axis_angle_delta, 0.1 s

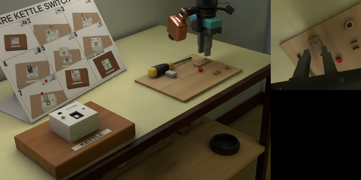R 683 -426 54, 1 1 -100, -96 29 0, 24. Camera -66 643 577, 64 -62 -46, -72 -70 -5

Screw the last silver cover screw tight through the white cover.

position: 0.1 -0.8 -0.2; rotation: -0.26 -0.08 0.96 0.9
